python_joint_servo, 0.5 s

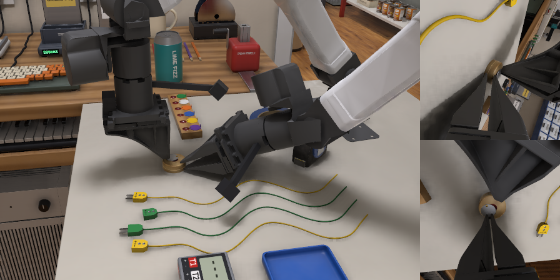R joints 11 39 74 68 90 16, 443 -214 28, 0 -1 -100, 8 100 -1, 4. L joints 63 45 97 -22 108 -79, 410 -188 16, 65 -60 -47, 36 -31 88, 10. Camera 552 413 413, -25 -83 -50, -96 28 1
right.servo_j([0.193, 0.676, 1.287, 1.179, 1.578, 0.271])
right.gripper.move(0.004)
left.servo_j([1.105, 0.786, 1.698, -0.391, 1.884, -1.380])
left.gripper.move(0.010)

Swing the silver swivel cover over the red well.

right.servo_j([0.243, 0.692, 1.263, 1.192, 1.578, -0.027])
right.gripper.move(0.003)
